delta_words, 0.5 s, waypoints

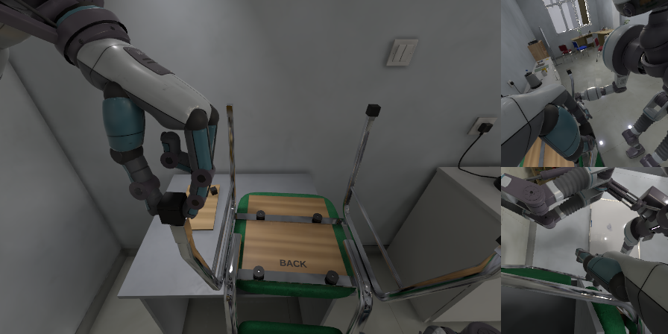R 320 703 213, -69 37 62, -72 -33 -61, 0, tips 83 118 98, 33 101 130, 7 105 137. L -88 172 177, -1 96 -27, -100 0 6, 8, tips 25 -38 153, 27 -77 155, 9 -56 78. Base. Head 0 35. Camera 1399, 0 58 81, 100 0 0

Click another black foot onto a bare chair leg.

R right 1 down 1 away 1 ccw 1t501500500i500500500m500500500 L down 14 tipaway 1 close 8t503474491i502526490m500500500 B499500500
